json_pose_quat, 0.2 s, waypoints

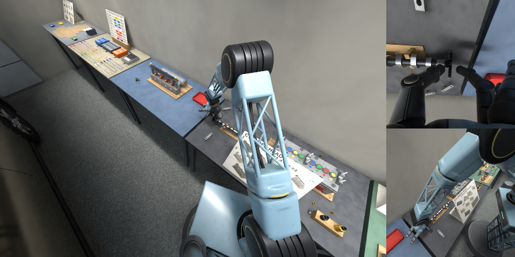R 741 323 86, 24 -9 -97, 35 94 0, 25, tips 0 -25 176, 30 124 157, 0 23 178, -30 124 158. Base. Camera 8 229 937, 54 20 -82, 35 -94 0
{"arm": {"position": [0.741, 0.323, 0.086], "rotation": [0.127, 0.177, 0.976, -0.022], "gripper": 0.025, "thumb": [0.000, -0.025, 0.176], "index": [0.030, 0.124, 0.157], "middle": [0.000, 0.023, 0.178], "ring": [-0.030, 0.124, 0.158]}, "base": [0.000, 0.000, 0.000]}

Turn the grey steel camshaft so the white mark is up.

{"arm": {"position": [0.740, 0.323, 0.085], "gripper": 0.020, "thumb": [0.000, -0.022, 0.176], "middle": [0.000, 0.020, 0.178], "ring": [-0.030, 0.125, 0.157]}}
